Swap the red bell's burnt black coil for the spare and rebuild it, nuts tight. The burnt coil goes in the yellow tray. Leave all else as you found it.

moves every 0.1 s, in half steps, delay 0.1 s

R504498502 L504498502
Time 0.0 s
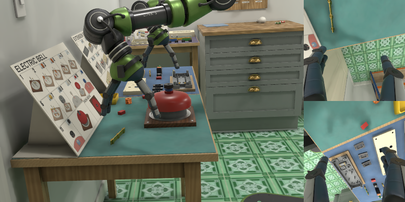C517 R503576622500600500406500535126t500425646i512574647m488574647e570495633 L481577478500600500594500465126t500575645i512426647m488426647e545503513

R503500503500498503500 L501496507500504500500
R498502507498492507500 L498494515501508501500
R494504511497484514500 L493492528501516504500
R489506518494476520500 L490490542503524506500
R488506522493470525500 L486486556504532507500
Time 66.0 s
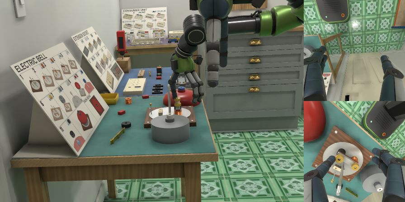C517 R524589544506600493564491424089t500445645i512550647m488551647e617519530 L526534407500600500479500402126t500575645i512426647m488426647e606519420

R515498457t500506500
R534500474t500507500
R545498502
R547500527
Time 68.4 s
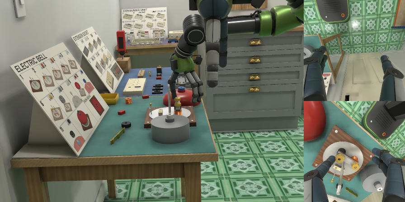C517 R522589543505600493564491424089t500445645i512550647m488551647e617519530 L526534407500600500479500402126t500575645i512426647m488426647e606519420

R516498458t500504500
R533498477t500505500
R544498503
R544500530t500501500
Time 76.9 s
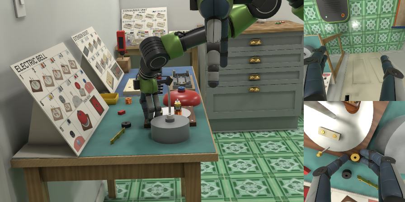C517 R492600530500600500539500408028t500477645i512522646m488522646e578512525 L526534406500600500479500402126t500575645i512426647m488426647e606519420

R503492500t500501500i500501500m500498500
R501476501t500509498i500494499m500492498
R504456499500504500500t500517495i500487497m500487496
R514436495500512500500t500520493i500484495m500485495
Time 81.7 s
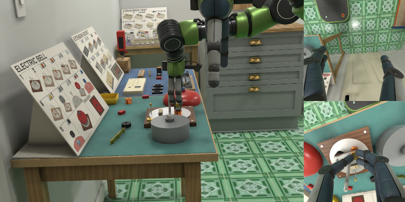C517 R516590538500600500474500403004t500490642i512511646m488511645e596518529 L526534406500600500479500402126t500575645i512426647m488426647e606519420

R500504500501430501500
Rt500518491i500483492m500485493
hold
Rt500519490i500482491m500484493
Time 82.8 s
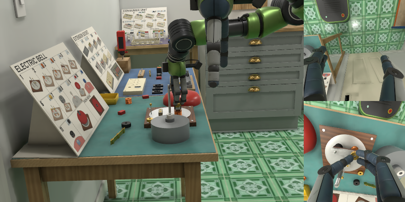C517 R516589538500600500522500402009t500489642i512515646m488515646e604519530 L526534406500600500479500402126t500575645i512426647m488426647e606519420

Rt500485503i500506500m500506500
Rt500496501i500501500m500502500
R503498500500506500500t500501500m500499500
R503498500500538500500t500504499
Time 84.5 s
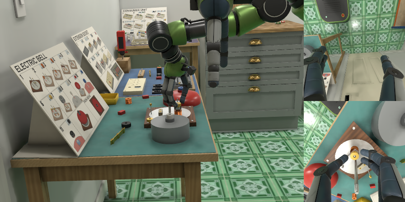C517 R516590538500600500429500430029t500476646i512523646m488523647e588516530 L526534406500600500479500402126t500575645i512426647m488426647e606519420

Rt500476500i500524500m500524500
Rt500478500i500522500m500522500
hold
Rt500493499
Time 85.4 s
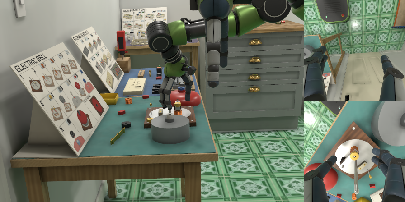C517 R516590538500600500429500430085t500448645i512550647m488550647e588516529 L526534406500600500479500402126t500575645i512426647m488426647e606519420

R488494440493500510500
R481494436493500510500
R474494445493500510500
R477496472
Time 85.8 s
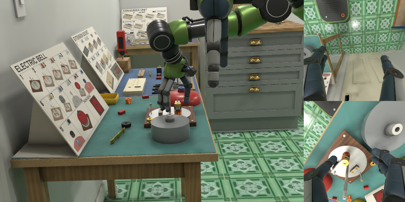C517 R514590529496600496429494430085t500448645i512550647m488550647e588516528 L526534406500600500479500402126t500575645i512426647m488426647e606519420

R487498504
R488500528
R477498540
R459498535499500501500
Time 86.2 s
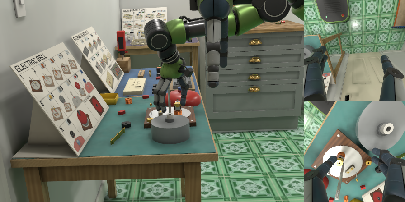C517 R511589529494600494429492430085t500448645i512550647m488550647e586515528 L526534406500600500479500402126t500575645i512426647m488426647e606519420

R445498520
R449498498t500505501
R464498476t500507501
R493498460t500508501
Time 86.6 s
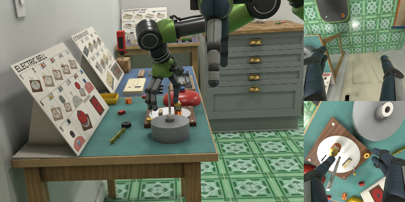C517 R504589532494600494429491430088t500445645i512550647m488550647e579513528 L526534407500600500479500402126t500575645i512426647m488426647e606519420

R524498456t500504501
R544496465t500500501
R556498481t500498500
R552500504t500496499
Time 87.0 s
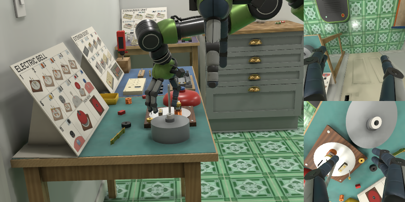C517 R506589525493600494429491430080t500453646i512550647m488550647e580513527 L526534406500600500479500402126t500575645i512426647m488426647e607519420

R537502526t500494499
R510500540t500494499
R481498545
R459498538t500497500
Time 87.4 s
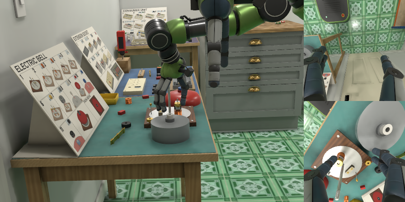C517 R511589529494600494429491430085t500448645i512550647m488550647e586515528 L527534406500600500479500402126t500575645i512426647m488426647e606519420

R445498520
R449498498t500504501
R466498475t500506501
R493496460t500507501
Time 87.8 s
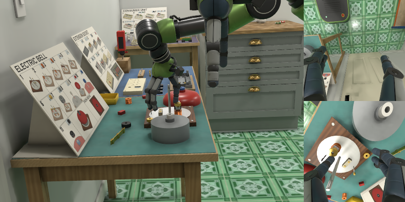C517 R503589532494600494429491430089t500444645i512550647m488550647e579513529 L526534406500600500479500402126t500575645i512426647m488426647e606519420

R523496457t500505500
R545496464
R559498481
R554500502
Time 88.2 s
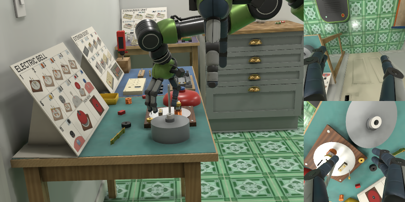C517 R506589526493600494429491430080t500453646i512550647m488550647e580513527 L526534406500600500479500402126t500575645i512426647m488426647e607519420

R537500526t500495500
R508500539t500495500
R478500544
R457500536
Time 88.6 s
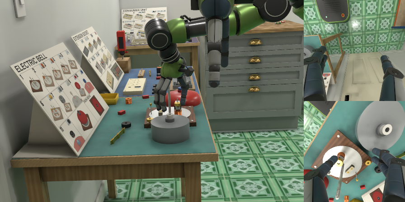C517 R511589529494600494429491430084t500449646i512550647m488550647e587515528 L527534406500600500479500402126t500575645i512426647m488426647e607519420

R444498522
R449496498
R466496475t500506500
R493496460t500507500
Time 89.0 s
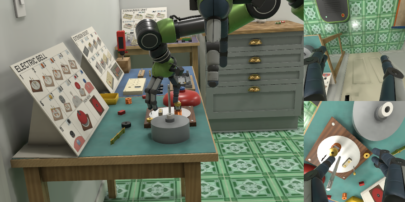C517 R504589532494600494429491430088t500445645i512550647m488550647e579513529 L526534407500600500479500402126t500575645i512426647m488426647e606519420

R523496457
R544498465t500503500
R557498480
R551500494t500497501
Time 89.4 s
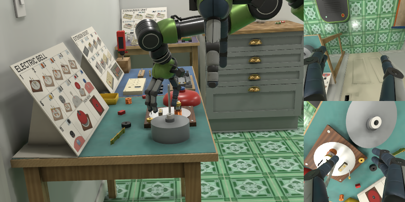C517 R506589526493600494429491430079t500454645i512550647m488550647e580513527 L526534406500600500479500402126t500575645i512426647m488426647e607519420

R532500503t500495501
Rt500496500
hold
hold
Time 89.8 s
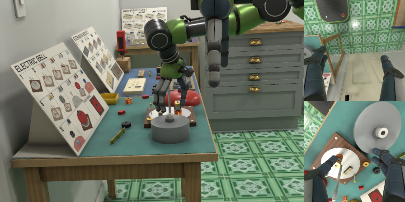C517 R511589526494600494429491430084t500449646i512550647m488550647e586515527 L526534406500600500479500402126t500575645i512426647m488426647e606519420

hold
R505498514
R504498528
R488498541
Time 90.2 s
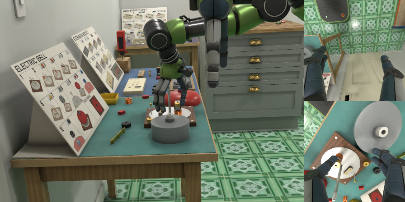C517 R511589526494600494429491430084t500449645i512550647m488550647e586515527 L526534406500600500479500402126t500575645i512426647m488426647e606519420

R469498543
R451498529
R443498512
R457500485t500506501
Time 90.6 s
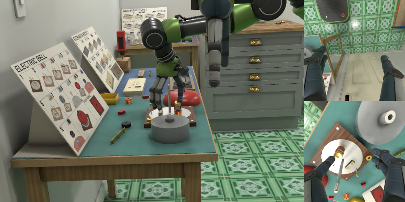C517 R507589532494600494429491430090t500443645i512550647m488550647e583514529 L527534406500600500479500402126t500575645i512426647m488426647e606519420

R477500467t500507501
R509498456
R534496458t500501500
R552496471
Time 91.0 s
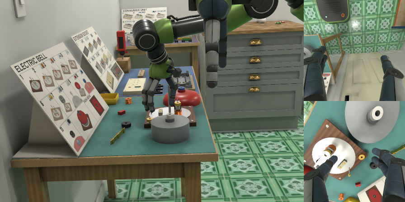C517 R503589528494600494429491430082t500451646i512550647m488550647e578512527 L526535406500600500479500402126t500575645i512426647m488426647e606519420

R557498491
R546500515t500495500
R526502534
R494500544t500495500
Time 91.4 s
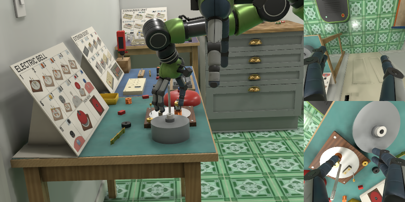C517 R510589525493600494429491430081t500452646i512550647m488550647e585515527 L527534406500600500479500402126t500575645i512426647m488426647e607519420

R469500543t500496499
R451498529
R446498509t500502500
R460498486t500506501
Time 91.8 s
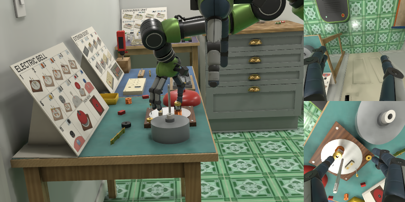C517 R507589532494600494429491430091t500442645i512550647m488550647e583514529 L526534406500600500479500402126t500575645i512426647m488426647e606519420

R479498468t500507501
R510498458t500506501
R534496458t500504500
R552498471t500502500
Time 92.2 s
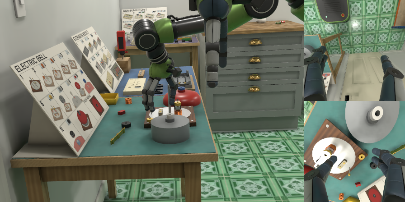C517 R502589529494600494429491430084t500449646i512550647m488550647e578512527 L526535406500600500479500402126t500575645i512426647m488426647e607519420

R557498491
R546500515t500497500
R526500534t500495500
R495500542t500497500
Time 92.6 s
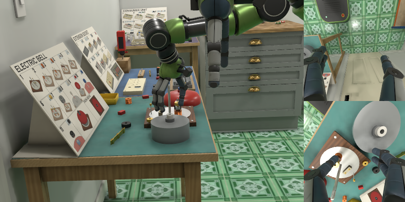C517 R511589526494600494429491430082t500451646i512550647m488550647e585515527 L527534406500600500479500402126t500575645i512426647m488426647e607519420

R469500543t500497500
R451500529
R446498509
R458498484t500505500
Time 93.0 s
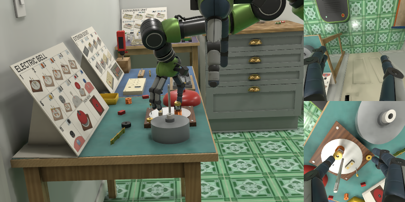C517 R508589532494600494429491430089t500444645i512550647m488550647e583514529 L526534406500600500479500402126t500575645i512426647m488426647e606519420

R480498467t500505500
R510498458t500504500
R534496460t500501500
R551498472
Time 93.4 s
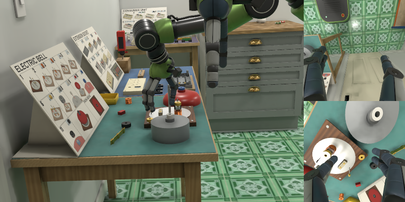C517 R503589528494600494429491430082t500451645i512550647m488550647e578512527 L526535406500600500479500402126t500575645i512426647m488426647e607519420

R556498490t500497500
R541500500t500495500
R524500505t500495500
Rt500498500
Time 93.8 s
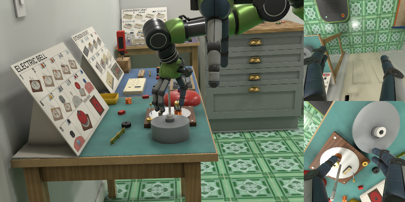C517 R511589525493600494429491430084t500449646i512550647m488550647e585515527 L526534406500600500479500402126t500575645i512426647m488426647e607519420

hold
Rt500501500
hold
R507498505t500508500i500492500m500492500
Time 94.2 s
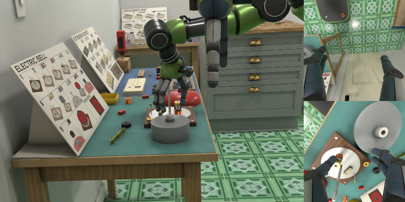C517 R511589526494600494429491430085t500448646i512550647m488550647e586515527 L526534406500600500479500402126t500575645i512426647m488426647e606519420

R515500511503500497500t500512500i500488500m500489500
R525502521504500496500t500512500i500488500m500489500
R534504531507500493500t500512500i500488500m500488500
R535506541507500493500t500512500i500488500m500488500
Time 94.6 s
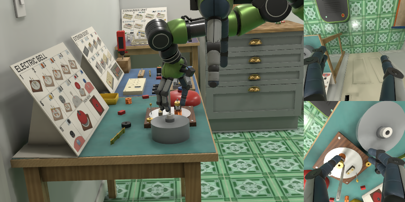C517 R513589527495600495429493430066t500458646i512541647m488541647e587515527 L526534406500600500479500402126t500575645i512426647m488426647e607519420

R529506549507500493500t500512500i500488500m500488500
R515504549506500495500t500512500i500488500m500488500
R502502544504500496500t500510497i500492498m500492498
R497500532t500503500i500497500m500497500
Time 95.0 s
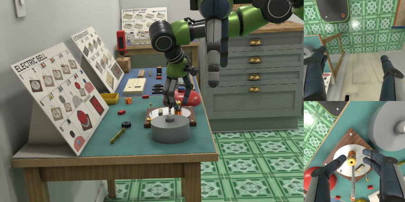C517 R517590534498600498429498430039t500471646i512528647m488528647e590516529 L526534406500600500479500402126t500575645i512426647m488426647e606519420

R496500520t500508498i500494499m500493499
R498500507501500499500t500518494i500486496m500485496
Rt500504499i500497499m500496499
Rt500494502i500503501m500503501
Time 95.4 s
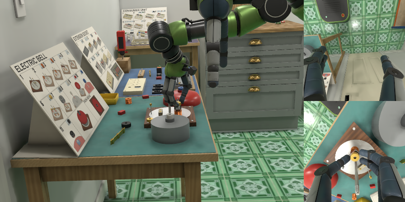C517 R516590538500600500429499430021t500482643i512520645m488520646e589516530 L526534406500600500479500402126t500575645i512426647m488426647e606519420

Rt500489504i500508503m500508503
Ri500505502m500506502
Rt500502501i500497501m500497501
Rt500512500i500488500m500488500
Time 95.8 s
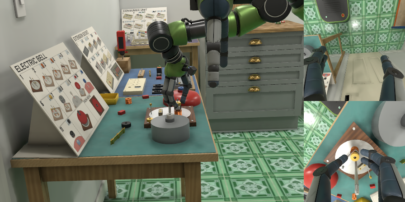C517 R516590538500600500429500430030t500475646i512523647m488523647e588516529 L526534406500600500479500402126t500575645i512426647m488426647e606519420

Rt500505499i500497499m500496499
Rt500503499i500497499m500496499
R503498500t500502499i500499499m500498499
Rt500507498i500494499m500494499
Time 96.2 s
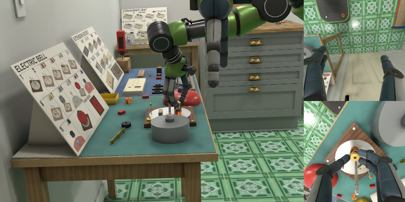C517 R516590538500600500429500430018t500482645i512517646m488516646e588516529 L526534406500600500479500402126t500575645i512426647m488426647e606519420

Rt500512497i500491498m500491498
Rt500513495i500490497m500489496
R501498501500496500500
R500498500500472500500t500507497i500495498m500493497
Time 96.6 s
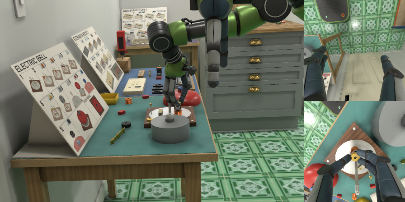C517 R516590538500600500429500430012t500485645i512514646m488514647e588516529 L526534406500600500479500402126t500575645i512426647m488426647e606519420

R501496499500442500500t500507498m500494498
R501494499500420500500i500494498
R503490500500414500500t500508497
R503484500501436501500t500510496m500494498
